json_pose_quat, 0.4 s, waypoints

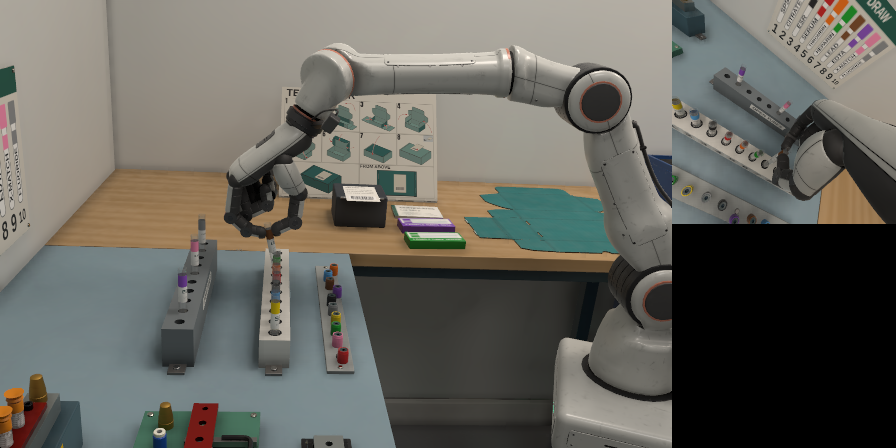R 694 212 114, -13 -6 -99, 91 38 -15, 0, tips 24 51 154, 26 80 156, 9 64 89, -14 60 80, -31 59 72. Camera 268 1184 514, 29 -90 -33, -95 -32 6
{"arm": {"position": [0.694, 0.212, 0.114], "rotation": [0.037, -0.552, -0.830, 0.064], "gripper": 0.000, "thumb": [0.024, 0.051, 0.154], "index": [0.026, 0.080, 0.156], "middle": [0.009, 0.064, 0.089], "ring": [-0.014, 0.060, 0.080], "little": [-0.031, 0.059, 0.072]}}

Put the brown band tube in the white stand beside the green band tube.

{"arm": {"position": [0.695, 0.213, 0.109], "rotation": [0.037, -0.552, -0.831, 0.063], "thumb": [0.025, 0.058, 0.151], "index": [0.027, 0.073, 0.153], "ring": [-0.014, 0.060, 0.079], "little": [-0.030, 0.058, 0.072]}}
